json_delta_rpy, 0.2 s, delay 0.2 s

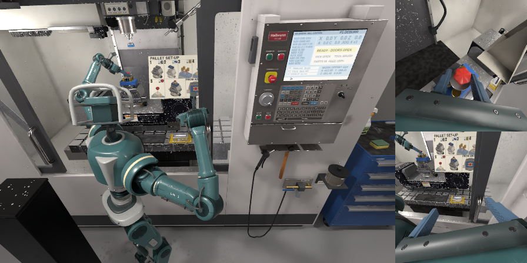R 334 -210 1453, 52 76 -40, 85 -50 17, 110. L 415 633 1443, 75 -11 -65, -13 -99 1, 44. Base. Camera -171 -826 1886, 55 63 -55, 74 -67 -3

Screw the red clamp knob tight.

{"left": {"position": {"x": 0.2, "y": -0.5, "z": 0.2}, "rotation": {"roll": 0.3, "pitch": 0.0, "yaw": 22.6}}}
